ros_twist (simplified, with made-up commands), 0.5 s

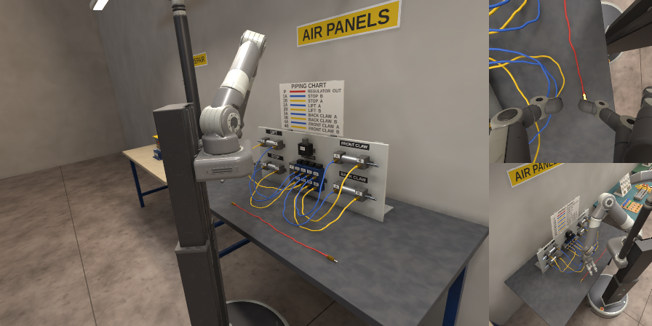R 101 374 194, 7 -6 -100, -93 -35 -5, 24, tips 0 -25 158, 30 124 157, 0 23 160, -30 125 157. Base. Camera 176 -952 701, -4 95 -31, 100 1 -10

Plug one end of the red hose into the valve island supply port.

twist: {linear: {x: -0.120, y: 0.060, z: -0.171}, angular: {x: 0.08, y: 0.14, z: 0.48}}
gripper: {position: 0.024}
thumb: {thumb_x: 0.000, thumb_y: 0.000, thumb_z: 0.000}
index: {index_x: 0.000, index_y: 0.000, index_z: 0.000}
middle: {middle_x: 0.000, middle_y: 0.000, middle_z: 0.000}
ring: {ring_x: 0.000, ring_y: 0.000, ring_z: 0.000}
cmd_vel: {linear: {x: 0.000, y: 0.000}, angular: {z: -0.002}}
